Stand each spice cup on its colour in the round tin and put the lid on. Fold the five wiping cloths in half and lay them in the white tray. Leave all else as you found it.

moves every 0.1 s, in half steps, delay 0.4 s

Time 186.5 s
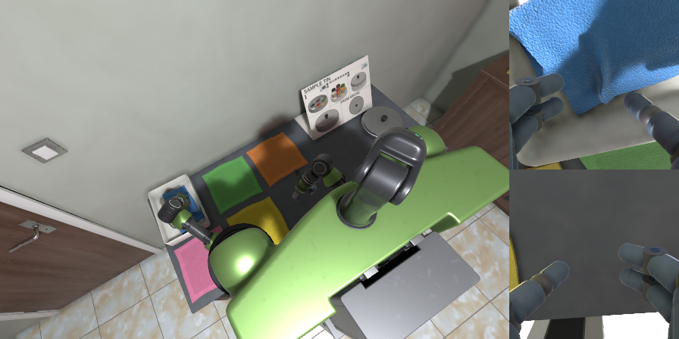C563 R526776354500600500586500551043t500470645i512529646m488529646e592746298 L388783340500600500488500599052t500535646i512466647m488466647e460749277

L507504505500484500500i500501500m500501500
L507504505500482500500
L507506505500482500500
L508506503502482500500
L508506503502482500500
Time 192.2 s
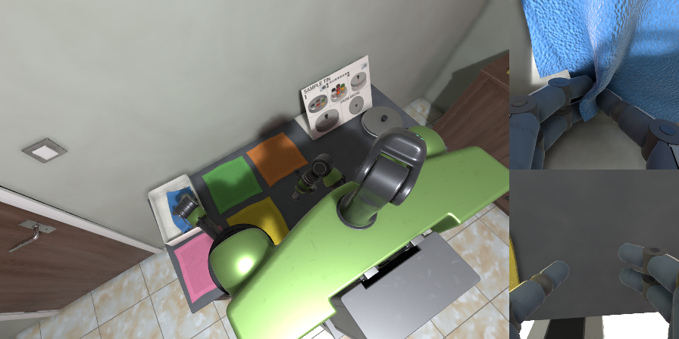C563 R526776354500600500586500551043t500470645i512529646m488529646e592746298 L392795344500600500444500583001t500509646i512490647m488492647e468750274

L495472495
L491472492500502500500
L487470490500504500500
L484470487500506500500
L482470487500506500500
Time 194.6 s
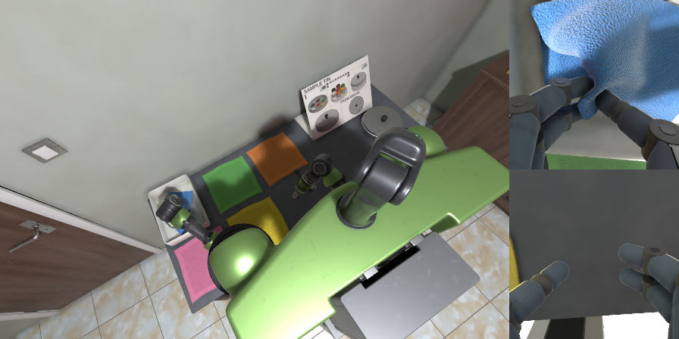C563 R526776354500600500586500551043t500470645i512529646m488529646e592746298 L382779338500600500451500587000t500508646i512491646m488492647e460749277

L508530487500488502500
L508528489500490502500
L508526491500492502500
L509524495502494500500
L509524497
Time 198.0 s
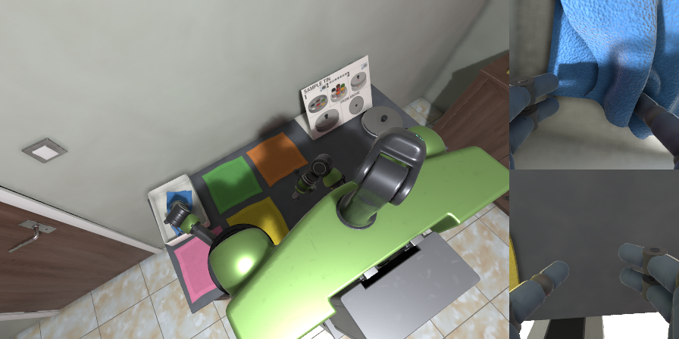C563 R525776354500600500586500551043t500470645i512529646m488529646e592746298 L385791334500600500439500579060t500539646i512462647m488462647e467750273

L490454539500514500500
L492458539500514500500
L493464531500512500500
L494472523500508500500
L498484512
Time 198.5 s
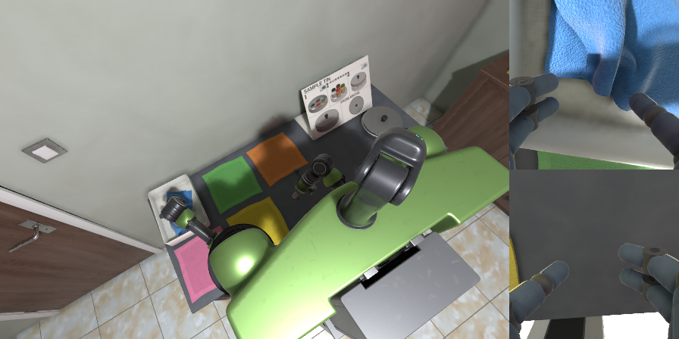C563 R526776354500600500586500551043t500470645i512529646m488529646e592746298 L384780338500600500442500582060t500539646i512462647m488462647e462749276

hold
hold
hold
L499506494t500495500i500505500m500505500
L498516488
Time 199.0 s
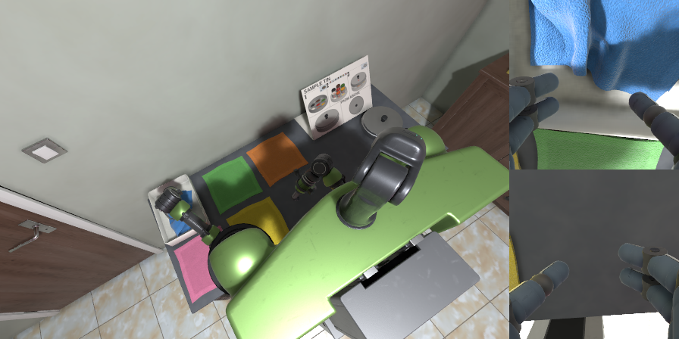C563 R526776354500600500586500551043t500470645i512529646m488529646e592746298 L382773345500600500449500586060t500539646i512462647m488462647e456747281

L497526481t500495500i500505500m500505500
L498530477t500495500i500505500m500505500
L498532477t500495499m500504499
L497532479t500498500m500502500
L499532484m500501500
L500528488
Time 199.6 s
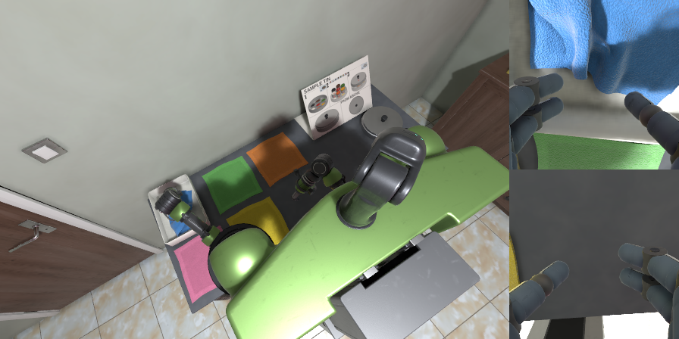C563 R526776354500600500586500551043t500470645i512529646m488529646e592746298 L382776343500600500449500586051t500535646i512466647m488466647e457747280

L499526494
L501524496
L501526496
L501526496
L500524498
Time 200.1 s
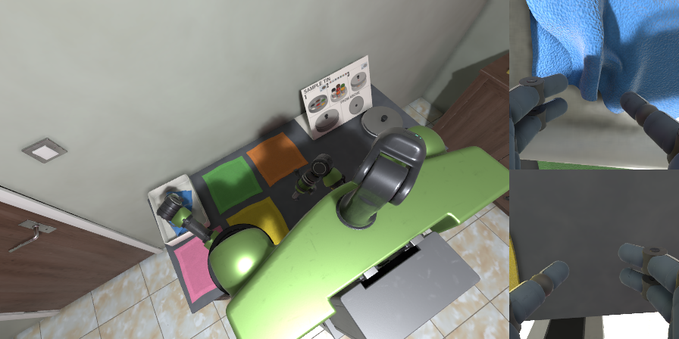C563 R526776354500600500586500551043t500470645i512529646m488529646e592746298 L381783339500600500449500586045t500532646i512470647m488470647e460748277

L502522498
L502514498
hold
hold
hold
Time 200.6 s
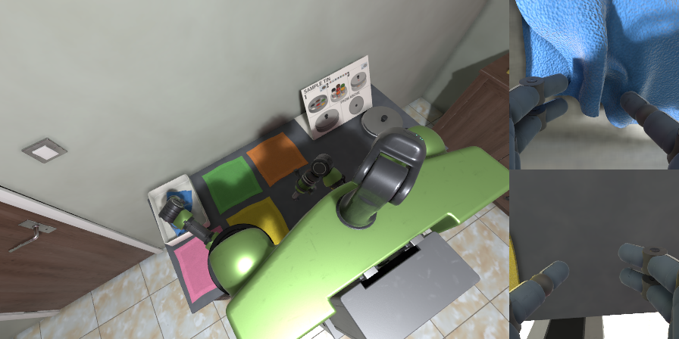C563 R526776354500600500586500551043t500470645i512529646m488529646e592746298 L381789339500600500449500586045t500532646i512470647m488470647e460749277

Lt500495500i500504500m500504500
Lt500494500i500505500m500505500
Li500505500m500505500
Lt500494500i500505500m500505500
Lt500494500i500505500m500505500
Lt500494500i500505500m500505500
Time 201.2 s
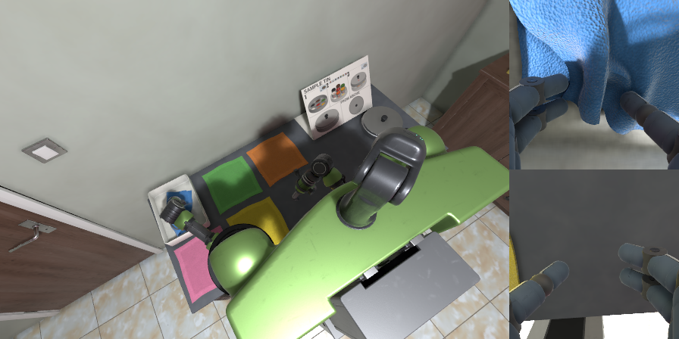C563 R526776354500600500586500551043t500470645i512529646m488529646e592746298 L381790339500600500449500586040t500529646i512471647m488472647e461749277

Lt500494500i500505500m500505500
Lt500494500i500505500m500505500
Lt500494500i500505500m500505500
Lt500494500i500505500m500505500
Lt500494500i500505500m500505500
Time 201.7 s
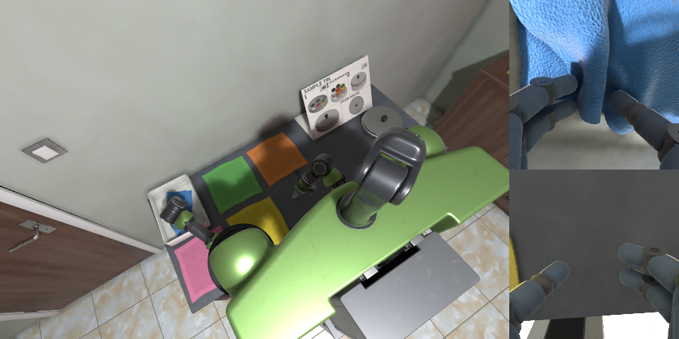C563 R526776354500600500586500551043t500470645i512529646m488529646e592746298 L381790339500600500449500586026t500521646i512478647m488478647e461749277

Lt500494500i500505500m500505500
Lt500494500i500505500m500505500
Lt500494500i500506500m500506500
Lt500493499i500506499m500506499
Lt500497499i500507499m500508499
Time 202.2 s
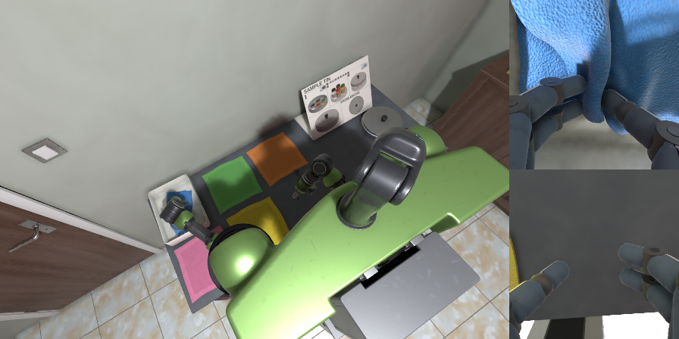C563 R526776354500600500586500551043t500470645i512529646m488529646e592746298 L381790339500600500449500586010t500512646i512485647m488485647e461749277

Li500508499m500509499
Lm500504498
Li500509498
Li500507498m500505498
Lt500492496i500506497m500509497
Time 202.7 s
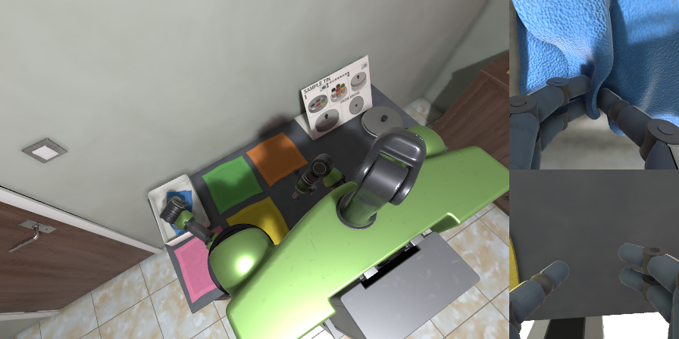C563 R526776354500600500586500551043t500470645i512529646m488529646e592746298 L381790339500600500449500586004t500509647i512489648m488488648e461749277

Lt500488495i500508496m500512496
Lt500487494i500510495
Lm500511496
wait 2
L502500498500502500500t500484492i500513494m500514494
L502502500498502498500t500483492
L500504500496500497500m500515494
L500506500496500497500t500483492i500513494
L500506498496500499500
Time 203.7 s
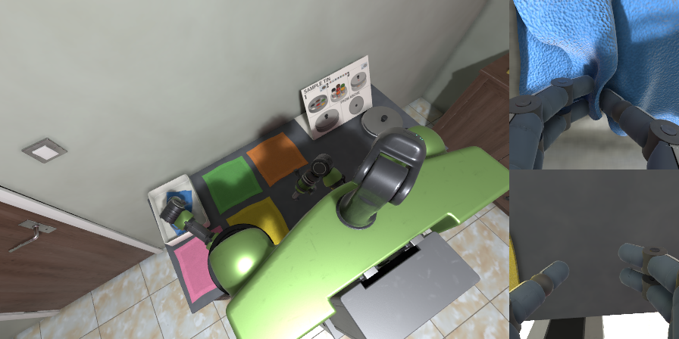C563 R526776354500600500586500551043t500470645i512529646m488529646e592746298 L381791339500600500449500586002t500510647i512492648m488491648e461749277

L502504498496500499500
L502504498496500497500
L505504497496500497500
L508504491496500497500
L510502485494500497500
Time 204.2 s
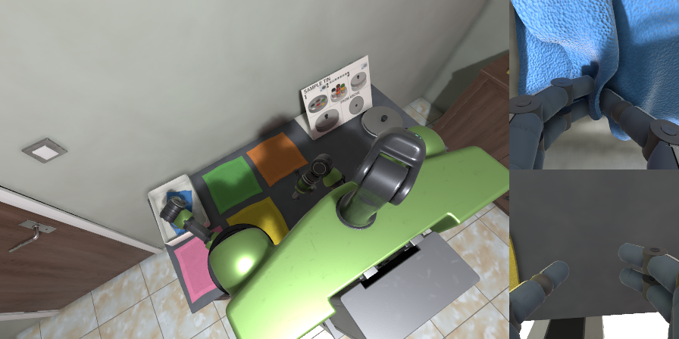C563 R525776354500600500586500551043t500470645i512529646m488529646e592746298 L381792339501600497450503586002t500510647i512492648m488491648e460749277

L513500484494500497500
L513500482494500497500
L513500482
L513500482496500497500
L513500482494500497500
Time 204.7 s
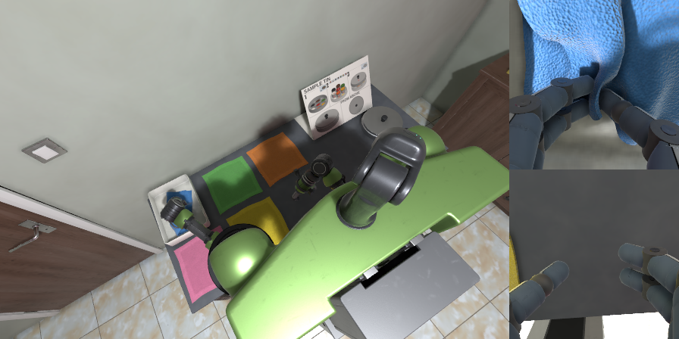C563 R526776354500600500586500551043t500470645i512529646m488529646e592746298 L382793337503600494450507586002t500510647i512492648m488491648e460748278

L513500482494500497500
L513500482494500497500
L513500484496500497500
hold
hold
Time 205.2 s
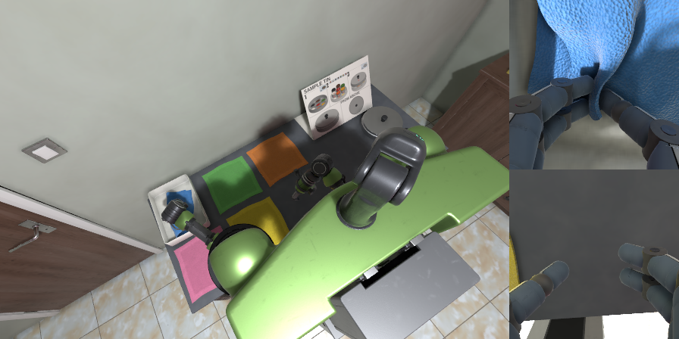C563 R526776354500600500586500551043t500470645i512529646m488529646e592746298 L385793333506599490450511586002t500510647i512491648m488491648e461749276

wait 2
Lt500486493i500511495m500512494
Lt500498497i500500498m500500497
L500498500502500500500t500512499i500487499m500488499
L500498502504500503500t500517499i500483499m500484499
L497498504t500518500i500484500m500484500
L499498504504500503500t500509500i500491500m500491500
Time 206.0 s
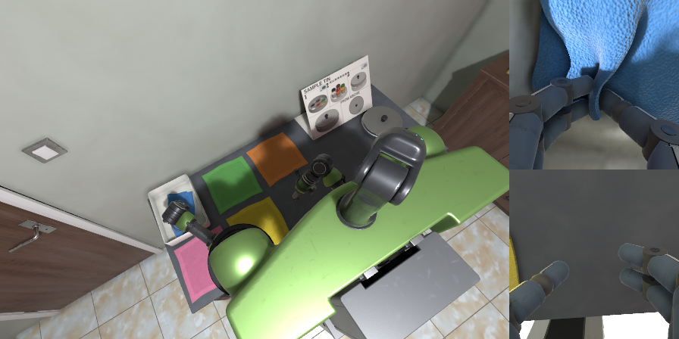C563 R526776354500600500586500551043t500470645i512529646m488529646e592746298 L386793331507599489450513585002t500510646i512491648m488491648e462749276

L499496504504500503500t500503500i500497500m500497500
L500496502506500503500
L500496502
L500498502504500503500
L498498502504500503500
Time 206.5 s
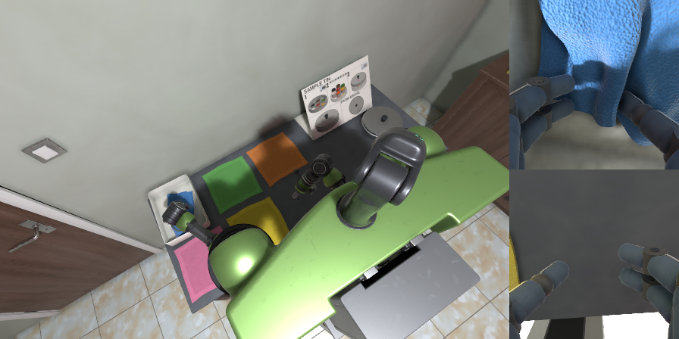C563 R526776354500600500586500551043t500470645i512529646m488529646e592746298 L386793332505599491450511586037t500528645i512474647m488474647e463749275

L500498502
hold
hold
hold
L500500500502500500500
